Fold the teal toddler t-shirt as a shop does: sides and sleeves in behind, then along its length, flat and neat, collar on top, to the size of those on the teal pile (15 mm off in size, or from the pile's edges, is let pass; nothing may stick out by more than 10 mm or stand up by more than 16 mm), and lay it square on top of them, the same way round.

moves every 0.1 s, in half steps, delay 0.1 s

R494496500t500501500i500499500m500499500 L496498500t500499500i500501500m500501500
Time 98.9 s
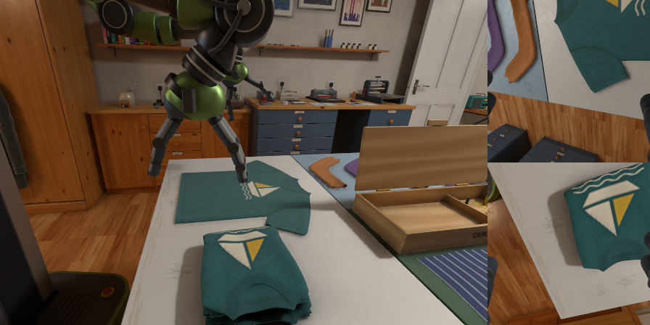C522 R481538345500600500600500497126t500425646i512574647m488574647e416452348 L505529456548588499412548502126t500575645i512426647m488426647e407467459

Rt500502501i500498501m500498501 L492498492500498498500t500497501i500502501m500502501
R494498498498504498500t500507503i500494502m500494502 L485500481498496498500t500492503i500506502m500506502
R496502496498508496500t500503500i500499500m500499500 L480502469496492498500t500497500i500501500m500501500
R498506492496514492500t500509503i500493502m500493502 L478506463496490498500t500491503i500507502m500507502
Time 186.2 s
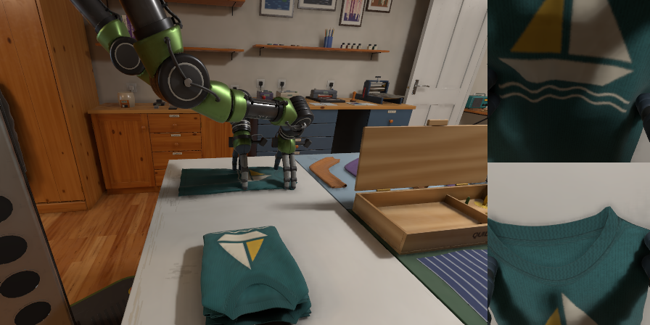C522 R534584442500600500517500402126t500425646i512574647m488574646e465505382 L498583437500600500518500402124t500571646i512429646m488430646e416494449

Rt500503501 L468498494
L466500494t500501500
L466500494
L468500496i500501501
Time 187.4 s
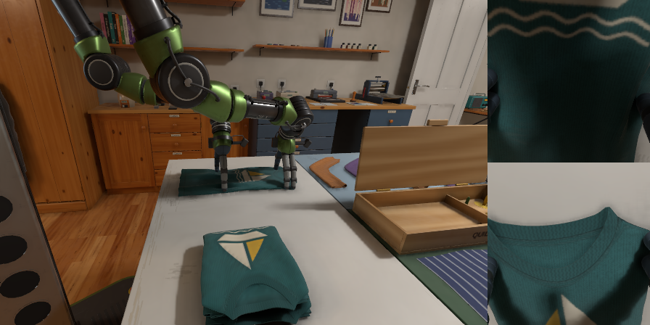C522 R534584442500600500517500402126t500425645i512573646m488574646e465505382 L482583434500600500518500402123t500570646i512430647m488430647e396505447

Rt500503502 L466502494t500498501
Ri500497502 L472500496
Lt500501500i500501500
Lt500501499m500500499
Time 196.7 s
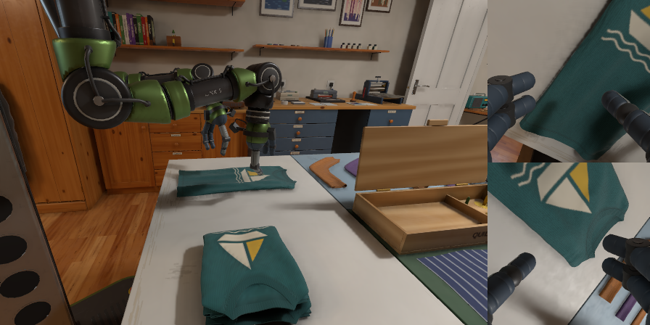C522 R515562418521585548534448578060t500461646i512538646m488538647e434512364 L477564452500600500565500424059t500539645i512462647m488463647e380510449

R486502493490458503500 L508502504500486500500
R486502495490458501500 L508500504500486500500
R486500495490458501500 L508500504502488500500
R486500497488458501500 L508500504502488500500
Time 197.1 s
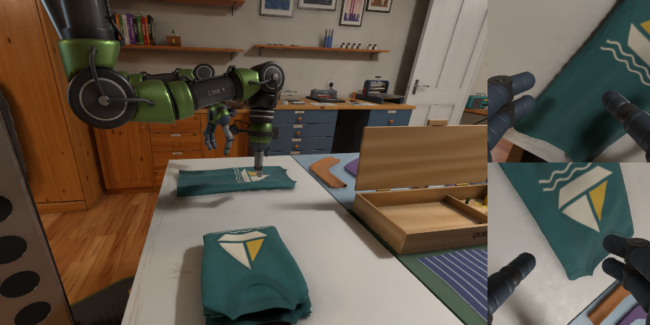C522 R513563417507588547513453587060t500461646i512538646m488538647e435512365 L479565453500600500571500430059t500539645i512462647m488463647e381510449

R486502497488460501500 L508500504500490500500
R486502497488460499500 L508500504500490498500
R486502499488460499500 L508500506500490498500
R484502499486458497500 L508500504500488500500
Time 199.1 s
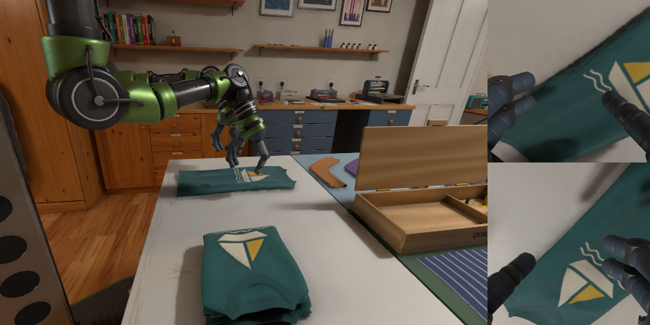C522 R501566416494600503411493546060t500461646i512538646m488538647e430512360 L487566455499600500587501451059t500539645i512462647m488463647e387508450

R488502507497458490500 L506500500500496500500
R488502507500458494500 L506500498
R488500507500458496500 L506500498500498500500
R488500507500458498500 L506500498
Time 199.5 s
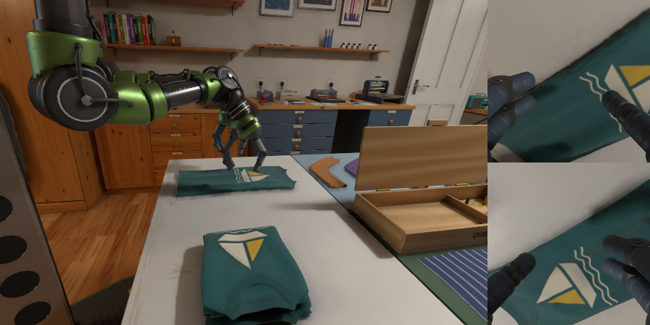C522 R500566418499600500402499522060t500461646i512538646m488538647e427511356 L489566455500600500588500452059t500539645i512462647m488463647e388508450

R490500509500460500500 L506500498
R492500504502472500500
R496500502
hold
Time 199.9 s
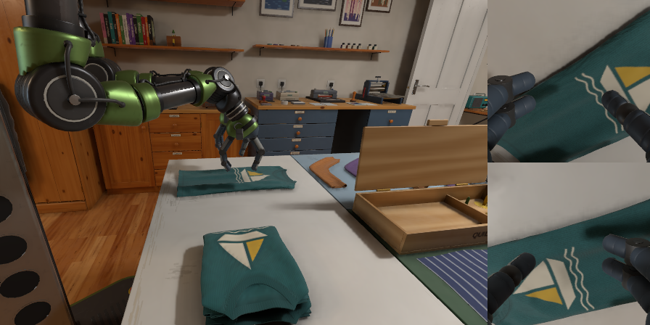C522 R498566419500600500400500498060t500461646i512538646m488538647e425511353 L490566455500600500588500453059t500539645i512462647m488463647e389507450

L498498500
R498498500500500500500
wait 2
R496500504500498500500 L496498502500498500500 B500500499
R496500508 L494498508 B500499497
R495500514500496500500 L491498515500496500500 B499498494
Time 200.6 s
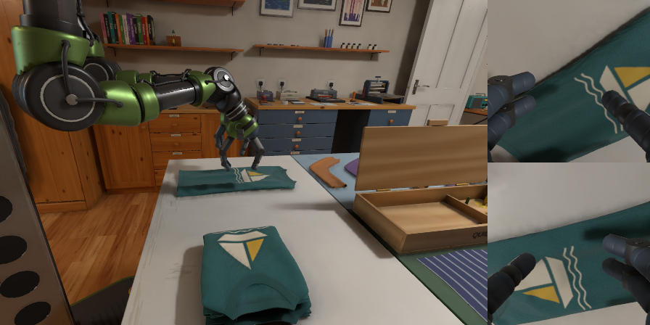C522 R498566419500600500400500496060t500461646i512538646m488538647e425511353 L490566455500600500588500453059t500539645i512462647m488463647e389507450

R493498520 L489500519500496500500 B499498491
R491498525500496500500 L485500523500494500500 B498498488
R490498531500494500500 L482498529500494500500 B498497486
R488498537500492500500 L478498535500492500500 B498496485
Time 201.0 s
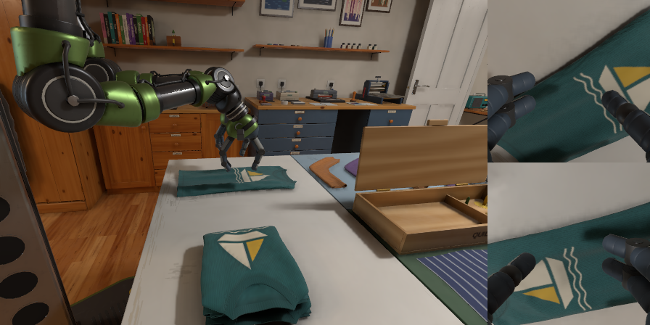C522 R498566419500600500400500497060t500461646i512538646m488538647e425511352 L490566454500600500588500453059t500539645i512462647m488463647e389508449

R486498543500492500500 L476498539500492500500 B498496483
R487498547500490500500 L475500544500492500500 B498496481
R485500551500490500500 L475500550500490500500 B498495479
R485500553500490500500 L473498552502490500500 B497495478
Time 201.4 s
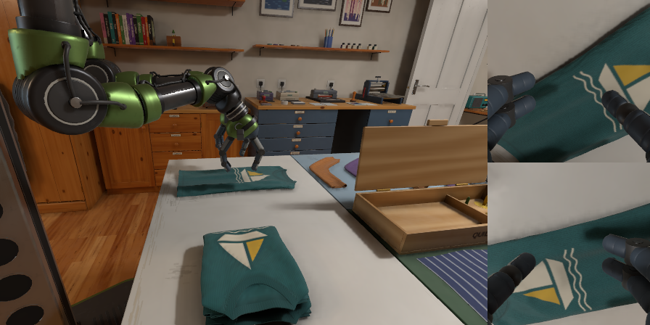C522 R498566418500600500400500497060t500461646i512538646m488538647e427512350 L490566454500600500588500453059t500539645i512462647m488463647e389509448

R485498557500490500500 L471500554502490500500 B497495477
R483498557502490500500 L469498554502490500500 B497495476
R481498559502488500500 L467498556500488500500 B497494476
R482500561500488500500 L467498556500488500500 B497494476
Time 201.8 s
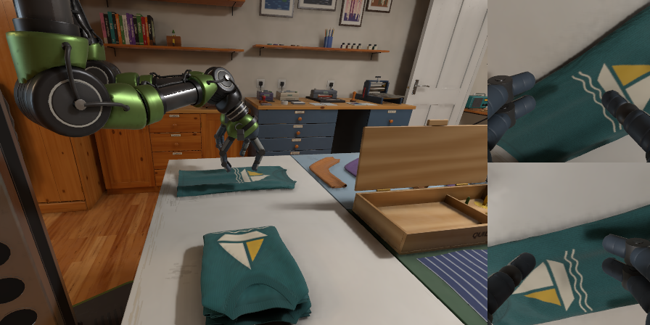C522 R499566418500600500400500497060t500461646i512538646m488538647e429512349 L491566454500600500588500452059t500539645i512462647m488463647e390510447

R484498561500488500500 L467500556500488500500 B497495476
R483498559500488500500 L469498556500488500500 B497495476
R483498557502488500500 L471500556500488500500 B497495477
R483498555502490500500 L471498552500490500500 B497495478
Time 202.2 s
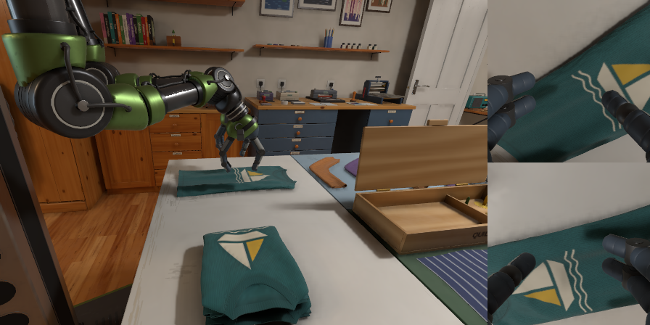C522 R499566418500600499400500497060t500461646i512538646m488538647e430512348 L490566454500600500588500452059t500539645i512462647m488463647e390511445

R485498551500490500500 L473498548502490500500 B498495479
R487498549500492500500 L475498546502492500500 B498496481
R489500545500492500500 L476500541500492500500 B498496483
R490500541500492500500 L480500539500492500500 B498497485
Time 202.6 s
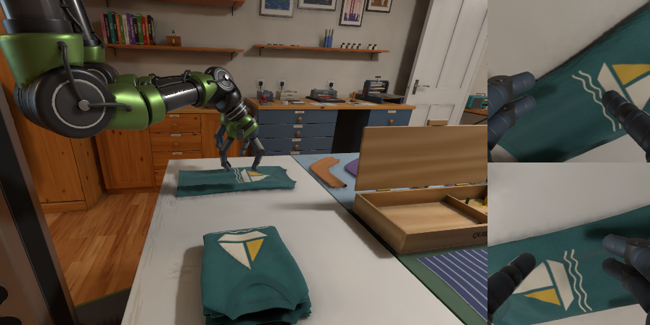C522 R498566418500600500400500497060t500461646i512538646m488538647e431512347 L490566454500600500588500452059t500539645i512462647m488463647e390511443

R488498535500492500500 L482498533500492500500 B498497486
R490498529 L484498527 B498497488
R491498523502496500500 L487498521500496500500 B499498491
R495498514 L489500515 B500499494
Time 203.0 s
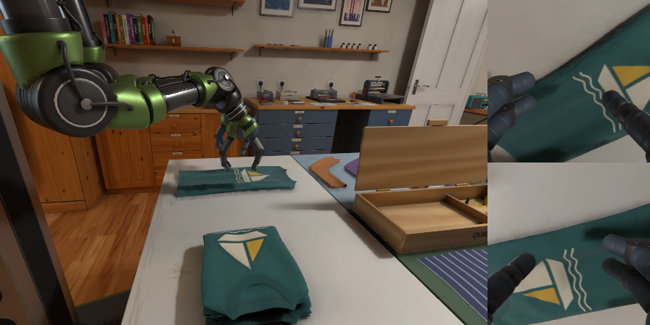C522 R498566418500600499400500497060t500461646i512538646m488538647e431512347 L490566454500600500588500453059t500539645i512462647m488463647e391511441

R499498510500498500500 B500499496
R498500506 L496500506500498500500
R498500504500498500500 L496498504
R496500504 L494498504 B500500498
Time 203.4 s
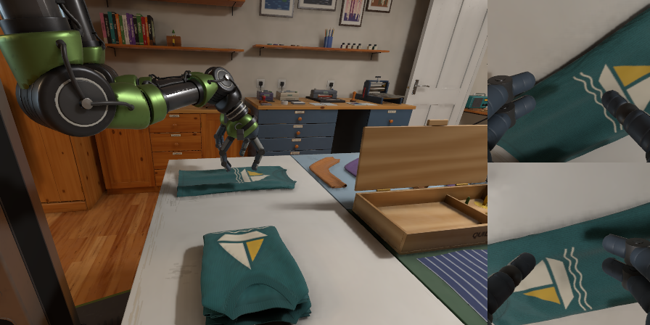C522 R499566419500600500400500497060t500461646i512538646m488538647e432511347 L490566454500600500588500452059t500539645i512462647m488463647e391511441

R494498506 L492498506502498500500 B500500496
R494498508500498500500 L492498508 B500500495
R495498510500496500500 L493498510500496500500 B500500494
R493500514 L489498513500496500500 B500500492
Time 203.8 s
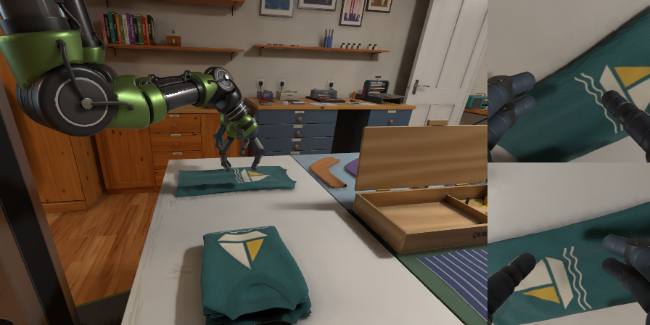C522 R498566419500600500400500497060t500461646i512538646m488538647e432511347 L490566455500600500588500453059t500539645i512462647m488463647e391512441

R491500517500496500500 L487500515500496500500 B500500491
R491498519500494500500 L485500517500496500500 B500500490
R491498521500494500500 L483500521500494500500 B500500488
R491498525500494500500 L481498523500492500500 B500500487
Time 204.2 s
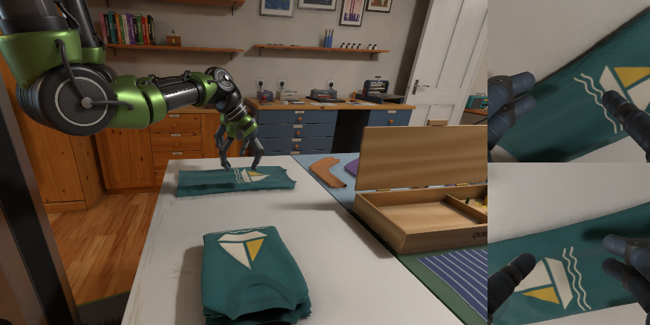C522 R498567419500600500400500496060t500461646i512538646m488538647e431511347 L490566455500600500588500453059t500539645i512462647m488463647e391512441

R490498527500494500500 L479498523500492500500 B500500486
R488498529500492500500 L479498525500492500500 B500500485
R486500531500492500500 L478498527500492500500 B500500483
R486498533502490500500 L476498531502492500500 B500500482
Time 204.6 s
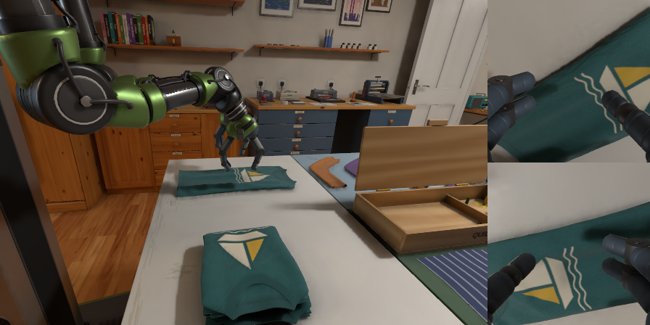C522 R498566419500600499400500497060t500461646i512538646m488538647e431511348 L490566455500600500588500453059t500539645i512462647m488463647e391512440

R484498535502490500500 L474498534502492500500 B501500482
R484498537502490500500 L472500534500490500500 B501500481
R484500539500490500500 L470500536500490500500 B500500480
R484500541500490500500 L470500536500490500500 B500500479
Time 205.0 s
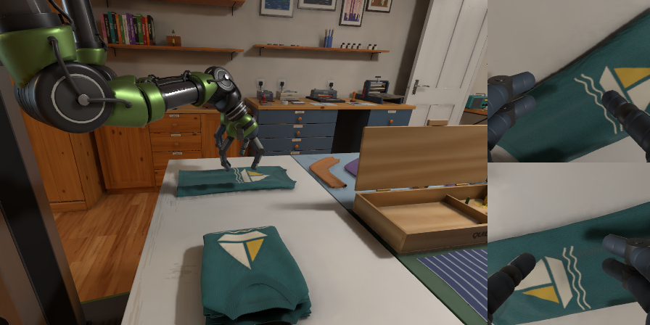C522 R498566419500600500400500496060t500461646i512538646m488538647e430510348 L490566455500600500588500453059t500539645i512462647m488463647e391512439

R482498541500490500500 L468498538502490500500 B500500478
R481498543500488500500 L468498540500488500500 B500500477
R483498545500488500500 L466498540500488500500 B500500476
R481498545500488500500 L466498542500488500500 B501500476
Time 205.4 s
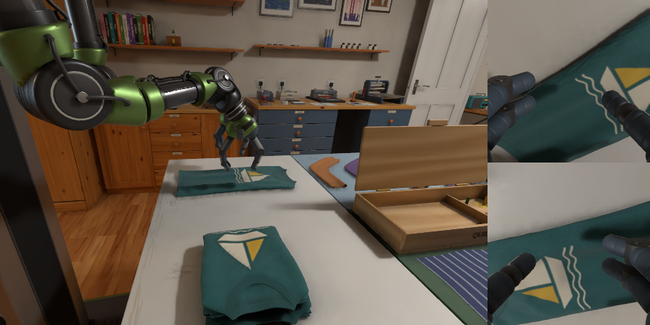C522 R498566419500600500400500496060t500461646i512538646m488538647e430509349 L490566455500600500588500453059t500539645i512462647m488463647e391512438

R481498545502488500500 L466498542502488500500 B501500476
R481500547502488500500 L467500544502488502500 B500500476
R481498549502488500500 L465500544500488500500 B500500475
R479498549500488500500 L463498544500488500500 B500499474
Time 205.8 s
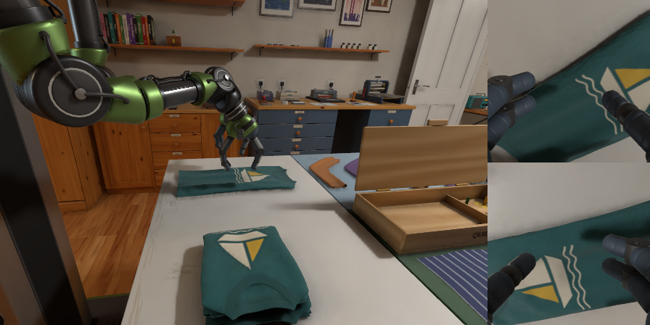C522 R498566420500600500400500496060t500461646i512538646m488538647e429508350 L490566455500600500588500453059t500539645i512462647m488463647e392512436

R477498549500488500500 L463498544500486500500 B500499474
R479498547500486500500 L465498544502486500500 B500500475
R479500547500486500500 L465498544502486500500 B500500475
R481498549500486500500 L463500546500488500500 B501500474
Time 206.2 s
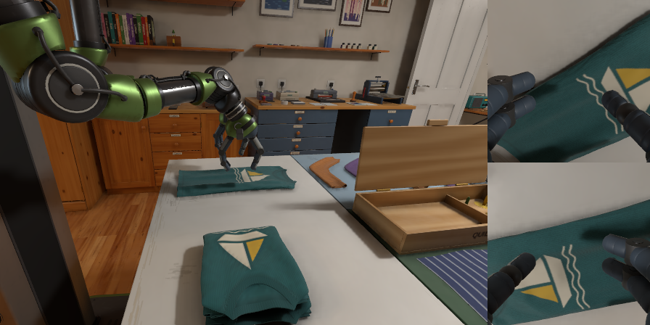C522 R498566420500600500400500496060t500461646i512538646m488538647e428507351 L489566455500600500589500454059t500539645i512462647m488463647e393512433

R479498549502488500500 L463500546500488500500 B501500474
R479498547502488500500 L465498544500488500500 B500500475
R479498547502488500500 L464498542502488502500 B500500475
R479498547500488500500 L462498542502488502500 B500500475
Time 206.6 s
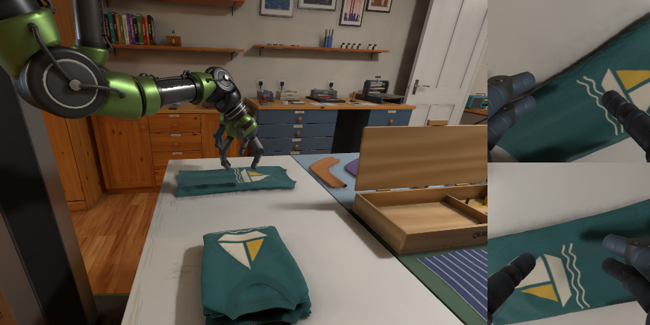C522 R498567420500600500400500495060t500461646i512538646m488538647e427506352 L489566456500600500589499454059t500539645i512462647m488463647e394512430

R479498545500488500500 L464498542502488500500 B500500476
R483498545500488500500 L466498542500488500500 B500500477
R481500543500488500500 L466498540500488500500 B501500477
R482500543500488500500 L466498538500488500500 B501500477
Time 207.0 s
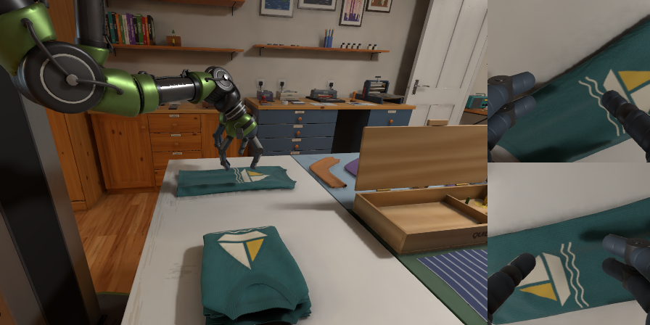C522 R498566421500600500400500495060t500461646i512538646m488538647e425504353 L489566456500600500589500454059t500539645i512462647m488463647e395511427

R482498543500488500500 L468500538502488500500 B500500478
R482498539502490500500 L470498536502490500500 B500500479
R480496539502490500500 L468498536500490500500 B500500480
R482498537502490500500 L470498534500490500500 B500500480
